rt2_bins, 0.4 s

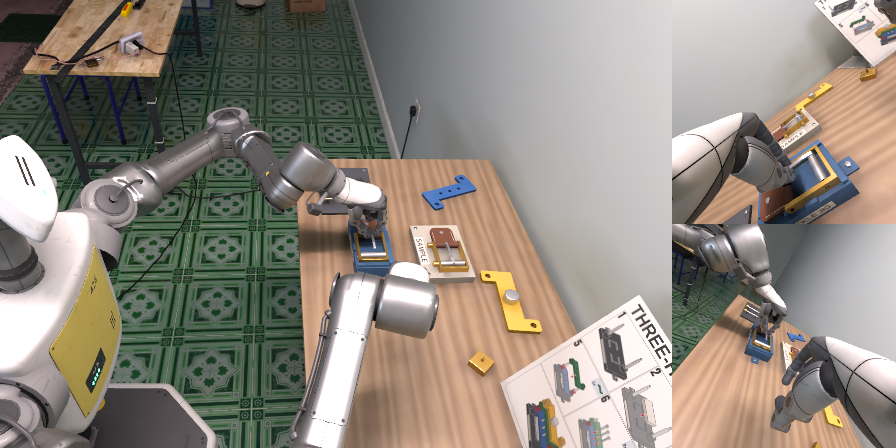R 652 35 136, 5 16 -98, 29 94 17, 8, tips 17 33 123, 18 68 124, 7 47 80, -11 43 71. L 639 284 78, 23 2 -97, -97 -5 -23, 0, tips 17 -42 135, 18 -60 136, 7 -47 74, -11 -45 66. Base. Camera 473 -526 870, 8 72 -69, 100 -4 7

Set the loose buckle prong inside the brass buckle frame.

0 128 128 128 128 128 128 235 128 128 128 128 128 128 128 128 128 128 128 128 127 129 124 126 127 126 255 128 128 128 128 128 128 128 128 128 128 128 128 128 128 128
